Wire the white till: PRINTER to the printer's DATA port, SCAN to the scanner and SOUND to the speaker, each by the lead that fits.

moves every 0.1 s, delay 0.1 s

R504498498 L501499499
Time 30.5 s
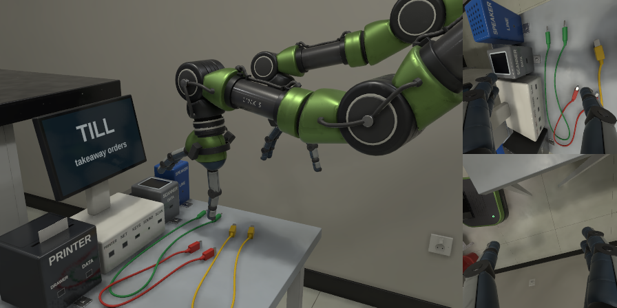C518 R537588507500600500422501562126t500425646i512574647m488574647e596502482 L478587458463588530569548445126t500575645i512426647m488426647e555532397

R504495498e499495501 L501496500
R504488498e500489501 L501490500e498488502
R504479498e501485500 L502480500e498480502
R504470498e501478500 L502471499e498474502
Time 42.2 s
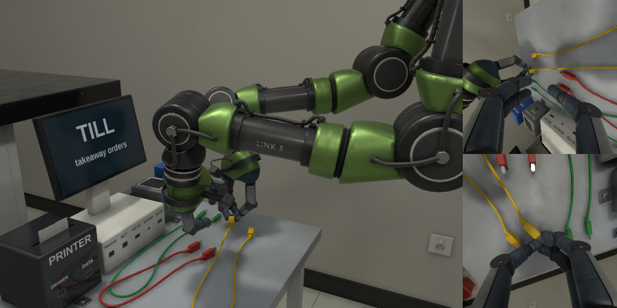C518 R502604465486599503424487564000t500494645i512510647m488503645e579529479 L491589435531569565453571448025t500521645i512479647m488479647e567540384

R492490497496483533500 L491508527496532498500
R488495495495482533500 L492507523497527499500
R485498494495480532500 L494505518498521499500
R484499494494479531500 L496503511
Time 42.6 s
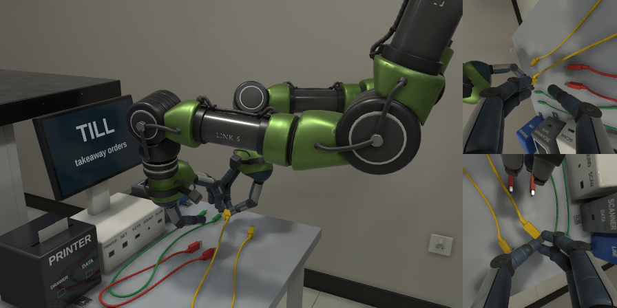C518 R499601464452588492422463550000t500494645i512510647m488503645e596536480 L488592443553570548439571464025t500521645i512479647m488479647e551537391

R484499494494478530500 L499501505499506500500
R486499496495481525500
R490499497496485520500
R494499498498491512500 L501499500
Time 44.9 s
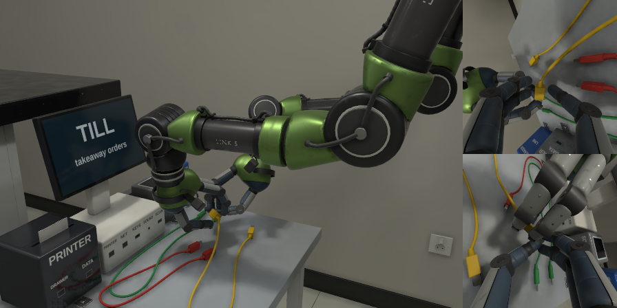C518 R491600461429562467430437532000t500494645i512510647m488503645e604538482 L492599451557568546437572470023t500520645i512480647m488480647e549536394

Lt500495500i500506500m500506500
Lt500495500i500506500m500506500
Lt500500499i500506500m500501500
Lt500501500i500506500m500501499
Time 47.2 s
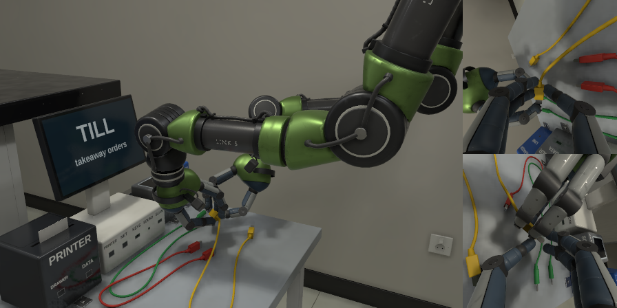C518 R491600461429562467430437532015t500484645i512517647m488513646e604538482 L492599451557568546437572470008t500514645i512490647m488487647e549536394

L500499499500499501500
R503498502 L496499493498497504500
R505495505m500501500 L490498486496493508500
R512489509 L482497474493488513500
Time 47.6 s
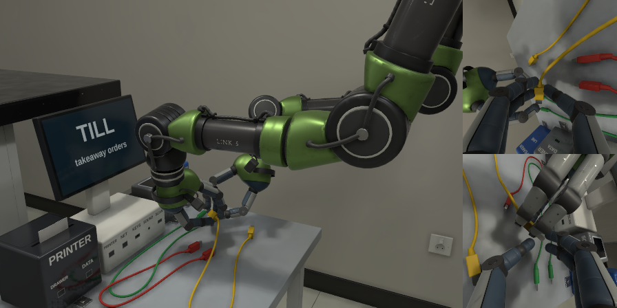C518 R492600461429562467430437532016t500483645i512516647m488515647e604538482 L491599450554570546436570468008t500514645i512490647m488487647e549536394

R517484513 L475497465489483518500
R520482513 L470497459486480521500
R518483512 L468497457484478522500
R512489508 L467498456482478521500
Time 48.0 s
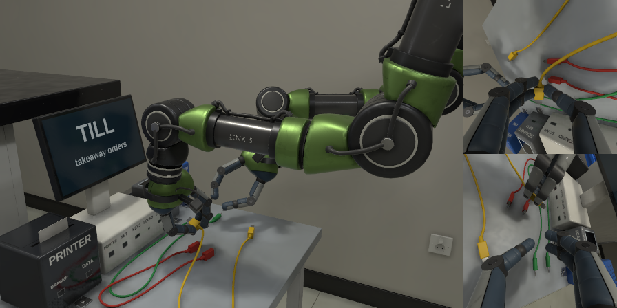C518 R496595465429562467430437532016t500483645i512516647m488516647e609539482 L482599439531584545433552448008t500514645i512490647m488487647e555538390

R506494504 L466499457481478520500
L465502458479478519500
L466505461479478517500
L468509469481482514500
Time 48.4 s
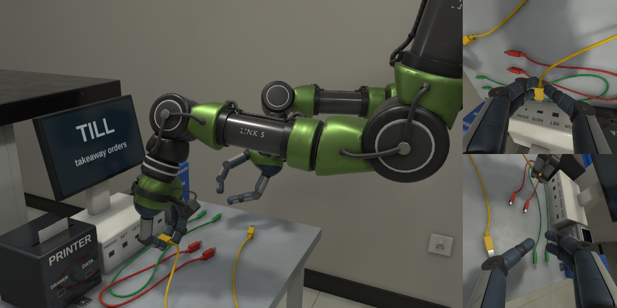C518 R498593466429562467430437532016t500483645i512516647m488516647e611539482 L468599423499596526442521421008t500513645i512490647m488487647e559538389

L471511479485486511500
L476510491
L483507498495496503500
L490503502
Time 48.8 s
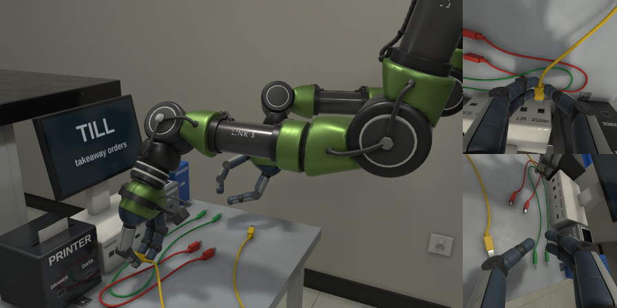C518 R498593466429562467430437532016t500483645i512516647m488516647e612539482 L460603418488598513451506413008t500513645i512490647m488487647e555538391

L496501501499499501500
hold
hold
hold
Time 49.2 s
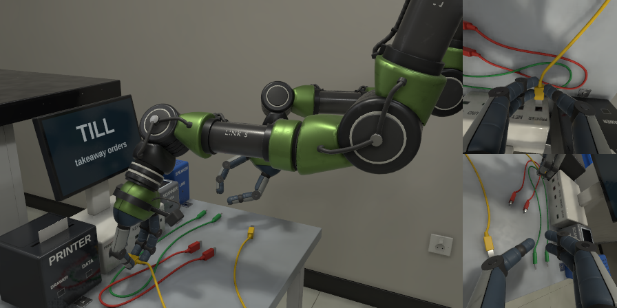C518 R498593466429562467430437532016t500483645i512516647m488516647e612539482 L458603418487598512452504412008t500513645i512490647m488487647e553537392

L497499502499501499500
L494498504498501498500
L491498505
L491499505
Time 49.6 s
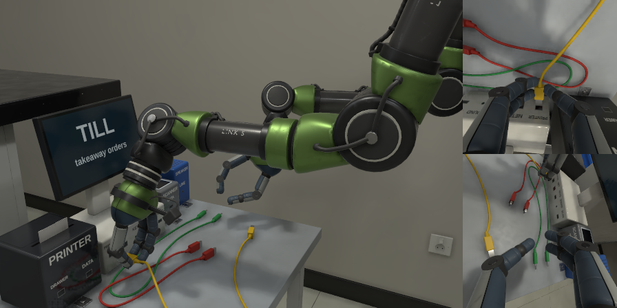C518 R498593466429562467430437532016t500483645i512516647m488516647e612539482 L456603419488599511451504413008t500513645i512490647m488487647e550536393

L492499504
L495499503
L496499502
L496499502500500500500
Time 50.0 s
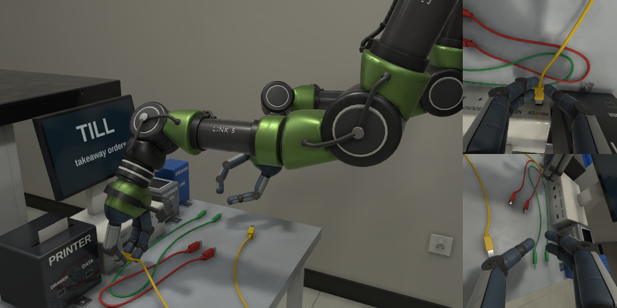C518 R498593466429562467430437532016t500483645i512516647m488516647e612539482 L454603420489599510451504413008t500513645i512490647m488487647e547535394

L496498503
L496498503
hold
L498499502500500500500
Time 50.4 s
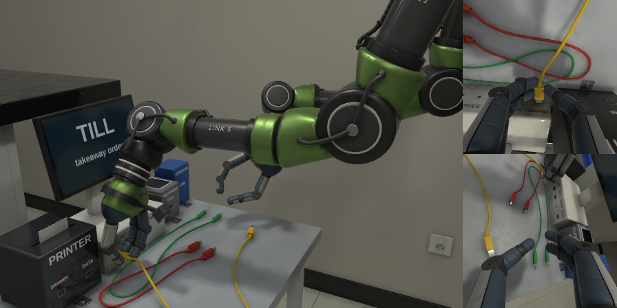C518 R498593466429562467430437532016t500483645i512516647m488516647e612539482 L453603420489599510451504413008t500513645i512490647m488487647e546535395

hold
hold
L499498501
hold
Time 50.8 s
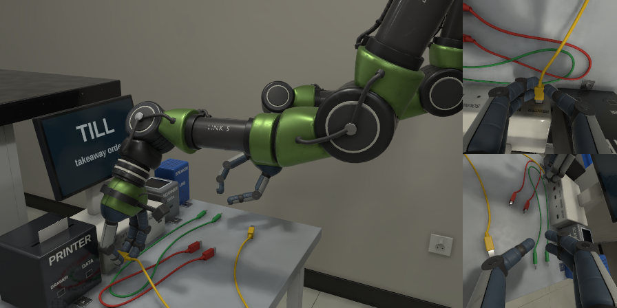C518 R498593466429562467430437532016t500483645i512516647m488516647e612539482 L453603420490599510451504413008t500513645i512490647m488487647e545534395

L498498502
L496498503
L494498504
L492498504
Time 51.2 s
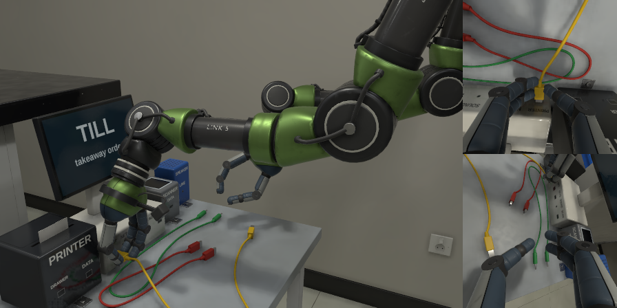C518 R498593466429562467430437532016t500483645i512516647m488516647e612539482 L452603421490599510451504413008t500513645i512490647m488487647e545534395

L492498504
L491497505
L491497505
hold
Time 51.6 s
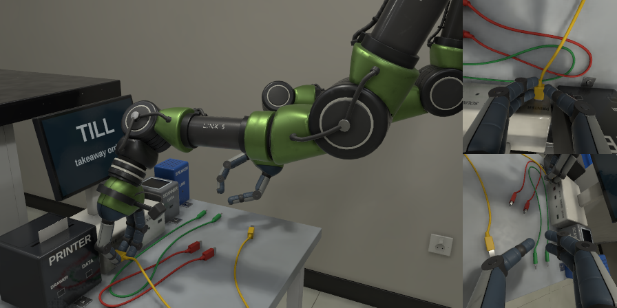C518 R499593466429562467430436532016t500483645i512516647m488516647e611539482 L451603421490599510451504413008t500513645i512490647m488486647e542533397

L496498503
L500498501
L502498500
L504498499
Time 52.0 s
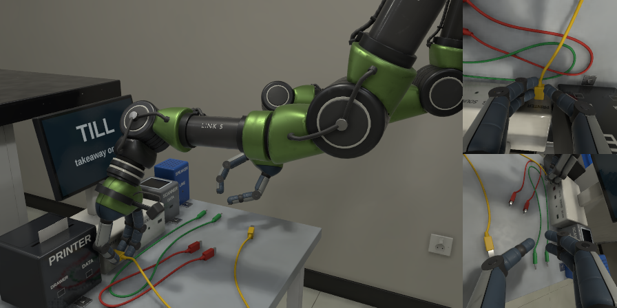C518 R498593466429562467430437532016t500483645i512516647m488516647e611539482 L450603421490599510451504413008t500513645i512490647m488486647e542533397

L504498499
hold
hold
hold
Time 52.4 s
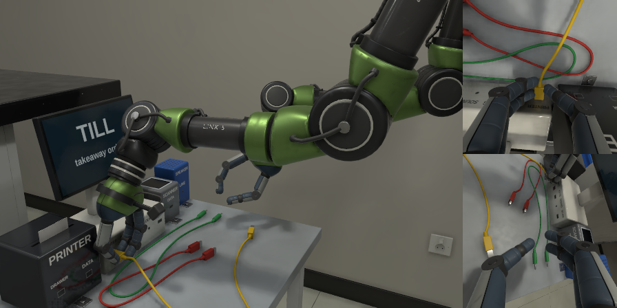C518 R498593466429562467430437532016t500483645i512516647m488516647e612539482 L451603421489599510451504413008t500513645i512490647m488486647e544534396

Lt500486494i500510496m500514495
Lt500494497i500503498m500506497
Lt500504500i500494500m500497499
Lt500507500i500491500m500494499
Lt500507500i500490500m500494499
Li500494500
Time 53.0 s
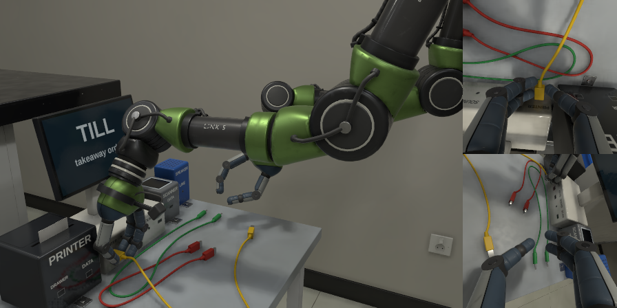C518 R498593466429562467430437532016t500483645i512516647m488516647e612539482 L451603421489599510451504413015t500517645i512486646m488484647e544534396

Lt500501500m500498500
hold
hold
hold
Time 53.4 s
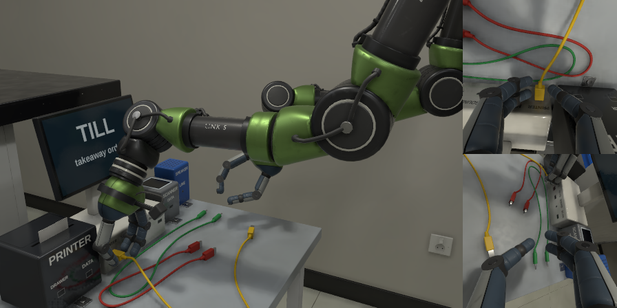C518 R498593466429562467430437532016t500483645i512516647m488516647e612539482 L451603421489599510451504413024t500521645i512480646m488480646e544534396

hold
R504501499501504496500t500499500i500501500m500501500 L502496499t500501500i500499500
R507503498502509491500 L503492498
R511506496504515483500t500499500 L507484496
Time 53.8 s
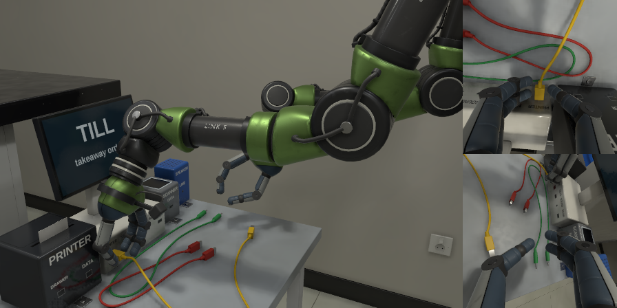C518 R499593466430564469429438534017t500483645i512517647m488516647e612539482 L451602421489599510451504413024t500521645i512480646m488480646e544534396

R514508495505519476500 L510477494
R515510494506521471500 L513475493
R516511494506522469500 L513478493
R516511495506521468500 L510486495
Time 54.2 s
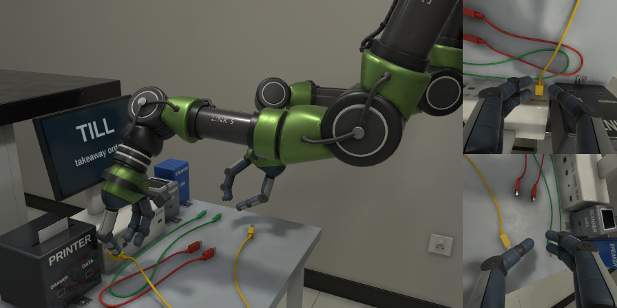C518 R504597465448584489423458548018t500482645i512517647m488517647e606538481 L455595419489599510451504413025t500521645i512479646m488480646e549536394

R516511495506519467500 L505492497
R516512495505517467500
R515511496504515467500
R513510497503512471500
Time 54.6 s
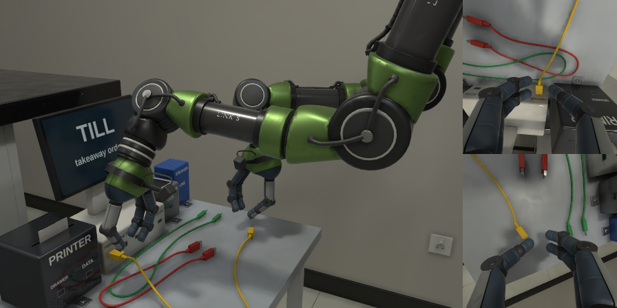C518 R510602464481598502423484562018t500482645i512517647m488517647e593535479 L456593418489599510451504413025t500521645i512479646m488480646e550536393

R511507497502508476500
R507503498501504485500
R505501499500502492500 L502499500
hold
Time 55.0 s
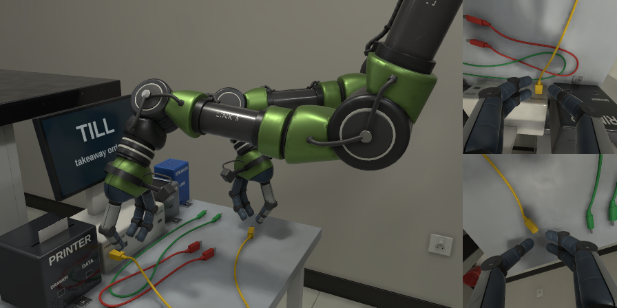C518 R512604463502600505426498567018t500482645i512517647m488517647e583531478 L456593418489599510451504413025t500521645i512479646m488480646e550536393

hold
hold
hold
R501503501500501501500
R501507501500502502500
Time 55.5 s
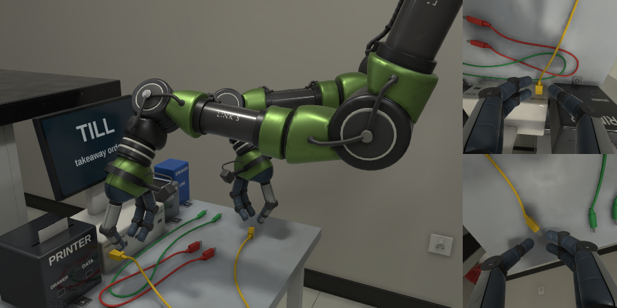C518 R513604463503600505427499568018t500482645i512517647m488517647e583531478 L456593418489599510451504413025t500521645i512479646m488480646e550536393

R502512501
R502514501
R501513501500500500500
R501510500500499499500
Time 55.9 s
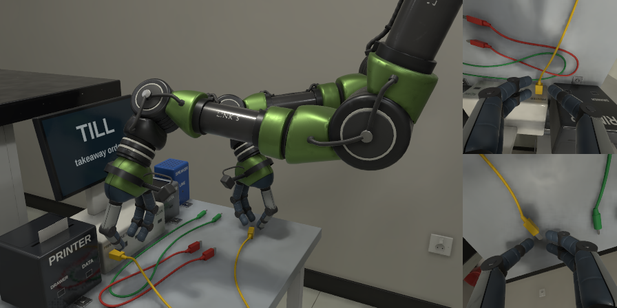C518 R513608463502600505428498569018t500482645i512517647m488517647e583531478 L456593418489599510451504413025t500521645i512479646m488480646e550536393

R501506500
hold
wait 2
R501500500t500504500i500496500m500496500
Rt500505500i500495500m500495500
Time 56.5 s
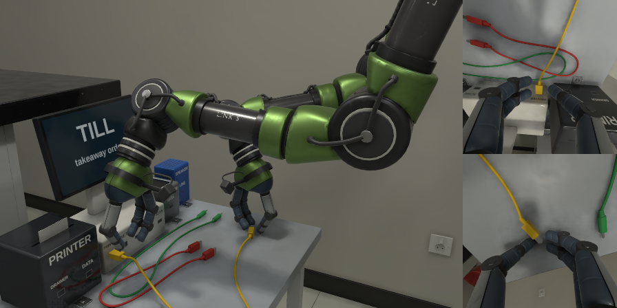C518 R513610463503600505427499568018t500482645i512517647m488517647e581530478 L456593418489599510451504413025t500521645i512479646m488480646e550536393

Rt500505500i500495500m500495500
Rt500505500i500495500m500495500
Rt500505500i500495500m500495500
Rt500505500i500495500m500495500
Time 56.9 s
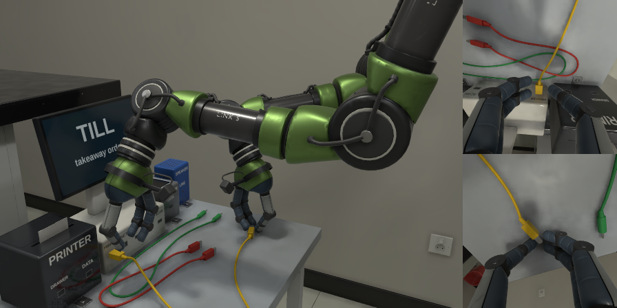C518 R513610463503600505427499568008t500487645i512513647m488512647e581530478 L456593418489599510451504413025t500521645i512479646m488480646e550536393

Rt500505500i500495500m500494500
Rt500501499i500498499m500499499
Rt500505497i500495497m500497498
Rt500508495i500492496m500495497
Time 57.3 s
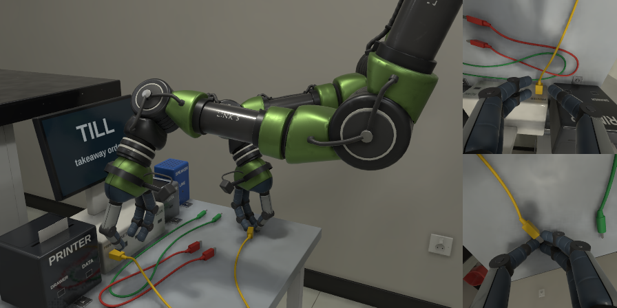C518 R513610463503600505427499568000t500491646i512510647m488506647e581530478 L456593418489599510451504413025t500521645i512479646m488480646e550536393

R501499500t500509495i500491496m500494497 L502499501501501500500
R501495500500500501500t500508497 L508499503503504498500
R501490500500500503500 L515499506507507496500
R502482500500498509500 L526498511512512491500
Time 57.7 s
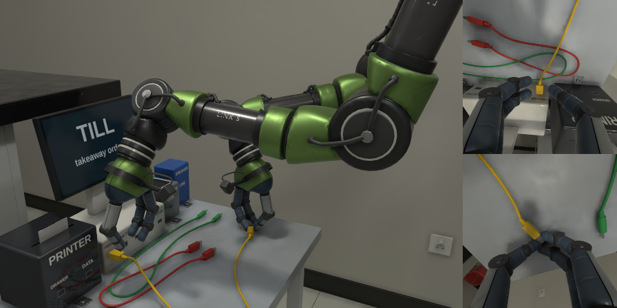C518 R513610463503600505427499568000t500493644i512510646m488503644e581530478 L456593419490599511450505413025t500521645i512479646m488480646e550536393

R503477499499496516500i500490496 L535498516516516488500
R500475497498492523500 L542498520519519484500
R496477495498488528500 L545498522520521483500
R489482492497485531500 L545499522520522481500
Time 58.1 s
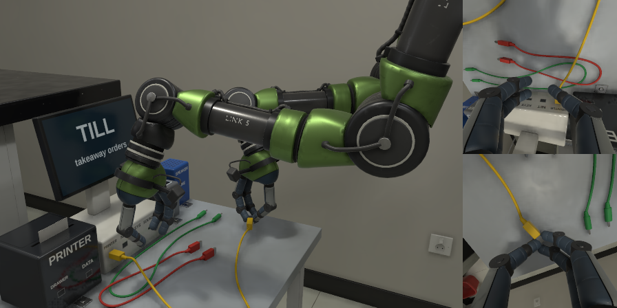C518 R512603463484599503425486564000t500494644i512510646m488503644e595536479 L468593425508595530438528427025t500522645i512479646m488480646e556538389

R483488490496483532500 L544499523519522480500
R479494487495481532500 L544500523517522478500
R477498487495480531500 L542499522515521478500
R477501486494479530500 L536499519512518481500
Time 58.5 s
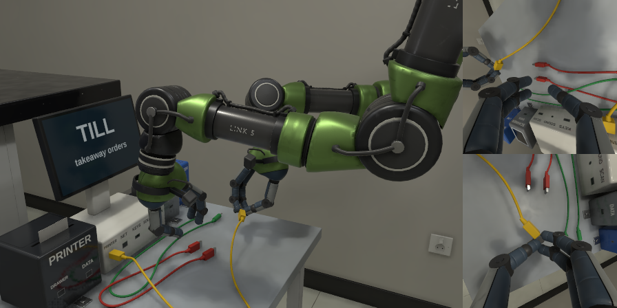C518 R505599459451587492423461551000t500494644i512510646m488503644e606538480 L483593433537582543432556452025t500522645i512479646m488480646e555538389

R479503487494478529500 L528499514509514485500
R482504489495480525500 L518499509
R487504492496484519500 L509499504503504495500
R492502495498490512500
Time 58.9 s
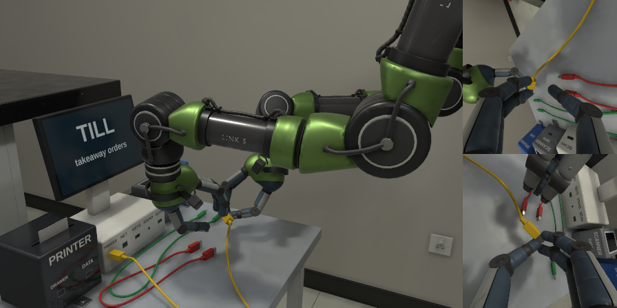C518 R498599455433570475427443537000t500494644i512510646m488503644e609539480 L491593437555571543436569467025t500522645i512479646m488480646e554537390

hold
R499500499 L501499500500500500500
hold
hold
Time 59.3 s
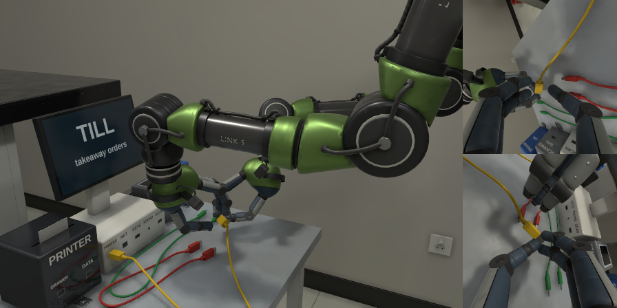C518 R496600453429562467430436532000t500494644i512510646m488503644e609539481 L492592437557570543437571469025t500522645i512479646m488480646e553537390

hold
L504504504501501501500
L506508508502503501500
L509513513503503502500
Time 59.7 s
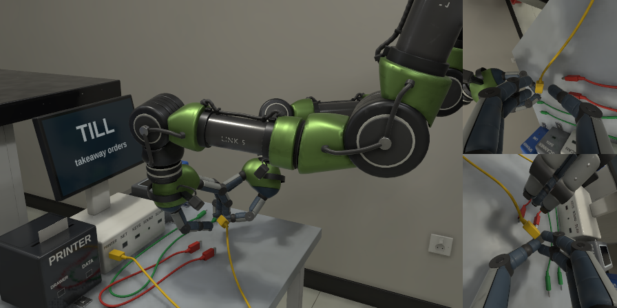C518 R496600453428562467430436532000t500494644i512510646m488503644e609539481 L493593438557570543436571470025t500522645i512479646m488480646e553537390

L510515515503503502500
L510514514
L508510511
hold
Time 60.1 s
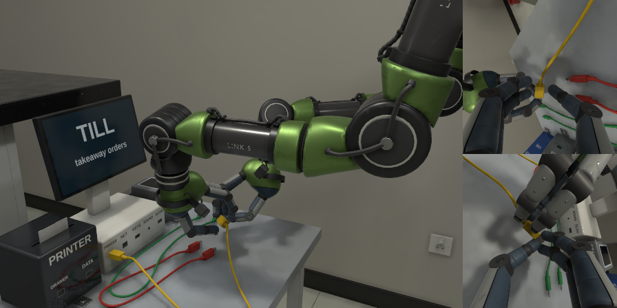C518 R496600453429562467430436532000t500494644i512510646m488503644e609539481 L495598442557570543434571474025t500522645i512479646m488480646e555538390

L504502503
L502500501
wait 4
L500499500
Rt500506498i500489496
hold
hold
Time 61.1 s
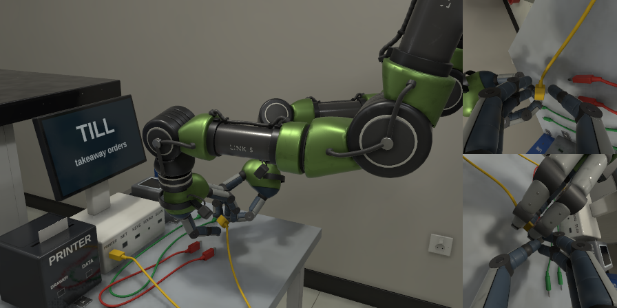C518 R496600453429562467430436532000t500494644i512510646m488503644e609539481 L496599444557570544434570474025t500522645i512479646m488480646e555538390

hold
Lt500496500i500505500m500504500
hold
Lt500496500m500504500
Lt500496500i500505500m500504500
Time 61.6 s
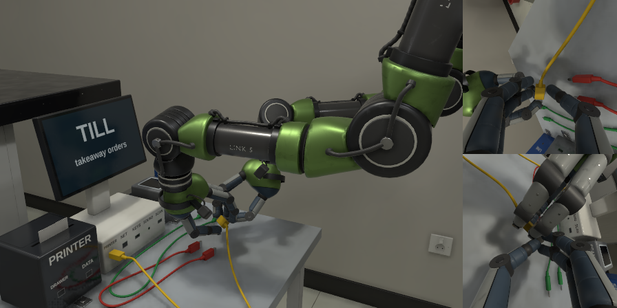C518 R496600453429562467430436532000t500493645i512510647m488503644e609539481 L496599444557570544434570474018t500518645i512483646m488483646e555538390

Lt500496500i500505500m500504500
Lt500496500i500505500m500504500
Lt500501500i500505500m500499500
Ri500488495m500497499 Li500505500
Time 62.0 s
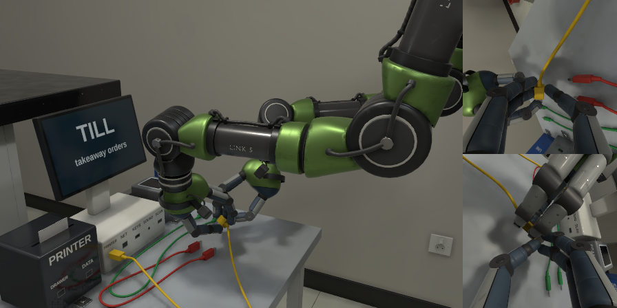C518 R496600453429562467430436532000t500493645i512510647m488503644e609539481 L496599444557570544434570474012t500516646i512488647m488485647e555538390

Li500505500
Li500505500
Lt500496499i500502499m500503499
Lt500491497i500504497m500506498
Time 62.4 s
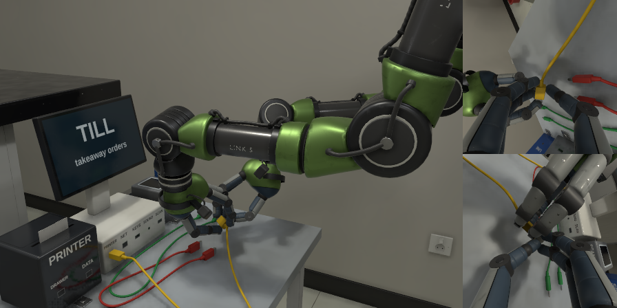C518 R496600453429562467430436532000t500493645i512509647m488502644e609539481 L496599444557570544434570474012t500518646i512492647m488485646e555538390

hold
Lt500492497i500506497m500506498
Lt500491497i500508497m500507498
Lt500490496i500509497m500508498
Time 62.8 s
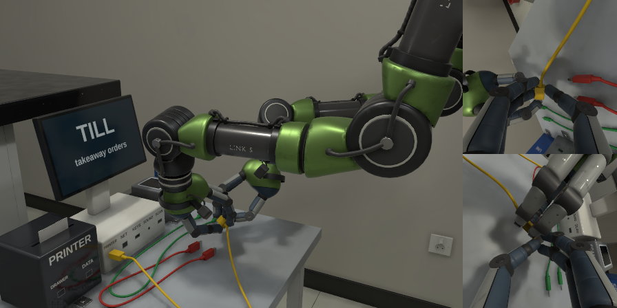C518 R496600453428562467430436532000t500493645i512509647m488502644e609539481 L496599444557570544434570474009t500515645i512491646m488486646e555538390

hold
hold
Rt500504499i500494498m500499500 Lt500490496
Rt500501500i500500501m500501500
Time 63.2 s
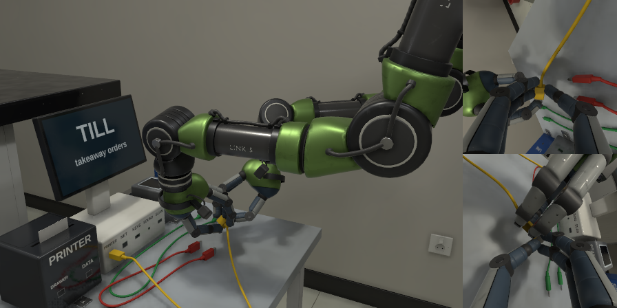C518 R496600453428562467430436532000t500493645i512509647m488502644e609539481 L496599444557570544434570474009t500515645i512491647m488487646e555538390

Rt500499500i500502500m500502500
Rt500497500i500503500m500503500
Rt500496500i500503499m500504500
Rt500492500i500506500m500508501
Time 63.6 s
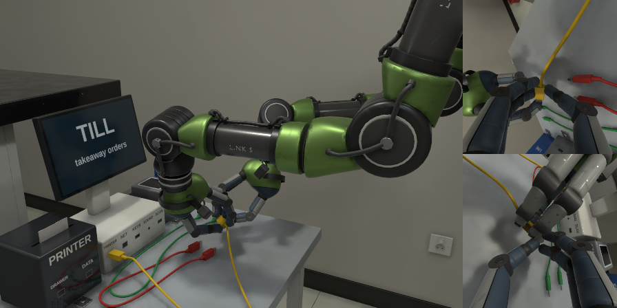C518 R496600453429562467430436532001t500491645i512512647m488505645e609539481 L496599444557570544434570474009t500515645i512491647m488486647e555538390

Rt500493500i500505500m500509502
Ri500502500
Rm500505501
hold
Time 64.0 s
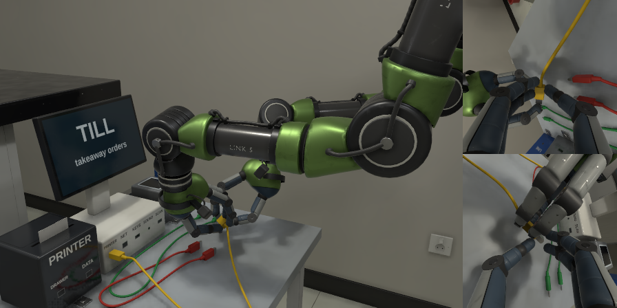C518 R496600453429562467430436532015t500483645i512517647m488514646e609539481 L496599444557570544434570474009t500515645i512491647m488486647e555538390

R502498501m500502500 L498499495499498502500
R504496503 L491498487497495505500
R509492507 L481498475495490510500
R515486511 L470498463492484516500
R519483513 L462498453489480519500
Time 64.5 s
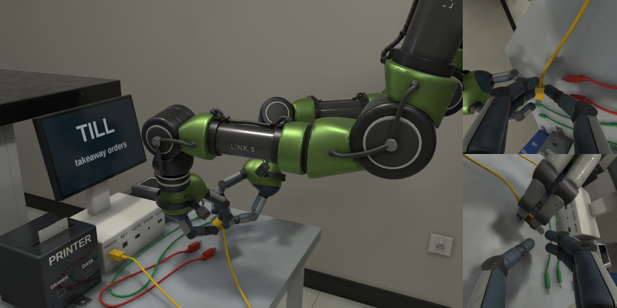C518 R497599455429562467430436532016t500483645i512516647m488516646e611539481 L492599439549575545432565467009t500515645i512491647m488486647e558538388

R519483513 L457497448486477521500t500489496i500509496m500508497
R515486510 L455497446484476521500t500487495i500511495m500510496
L454498446482475520500t500486494m500511495
L454500446480475519500i500512494m500512495
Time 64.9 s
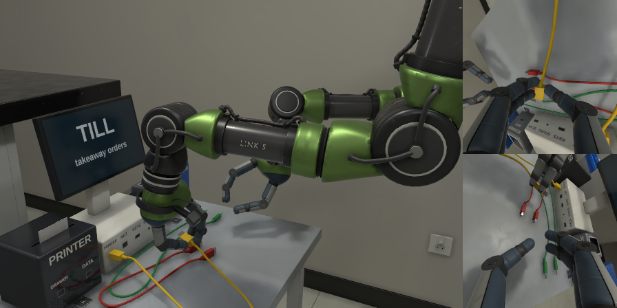C518 R502594458429562467430436532016t500483645i512516647m488516646e616540481 L479598424524588542431546444009t500514645i512491647m488486647e561539386

R502499501 L454503447479476518500t500485494
L456507454480478515500
L459510466483482512500
L467511480488487508500
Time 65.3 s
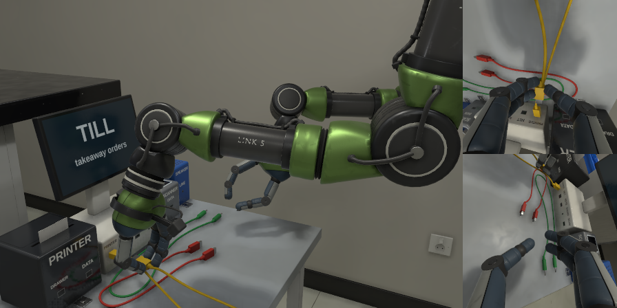C518 R503593459429562467430436532016t500483645i512516647m488516646e617540481 L463600407496597525443518420008t500514645i512491646m488487646e559539386

L476509492493493505500
L485505499
Lt500490496i500509496m500508497
L498500501
